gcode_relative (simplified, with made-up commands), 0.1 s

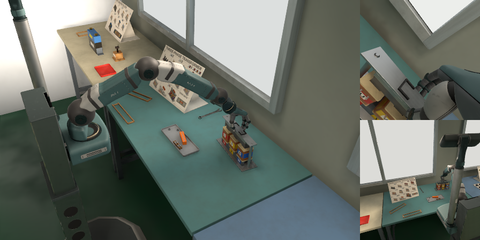R 747 -223 1009, -2 -16 -99, 99 -10 0, 35, tips 16 22 124, 23 72 125, 6 72 125. Base. Camera -128 -1201 1994, 39 71 -59, 87 -49 -1

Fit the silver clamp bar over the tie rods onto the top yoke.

G91 G1 X0.3 Y0.0 Z-2.5 A0.0 B0.0 C0.0 S19.6
